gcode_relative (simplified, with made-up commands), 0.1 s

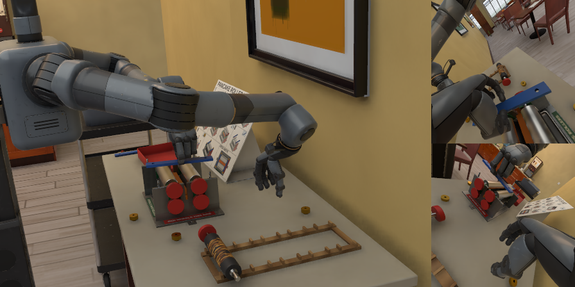R 575 -263 106, 1 0 -100, -16 99 0, 51, tips 17 13 124, 26 79 125, 6 81 125, -16 80 121. L 393 -74 157, -1 1 -100, 3 100 0, 7, tips 17 -29 107, 25 -61 109, 6 -45 64, -13 -42 57. Base. Camera -25 -1446 666, 34 89 -31, 92 -38 -8

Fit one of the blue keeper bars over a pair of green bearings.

T2 G91 G1 X0.2 Y-2.8 Z-6.4 A0.0 B0.0 C0.4 S0.0
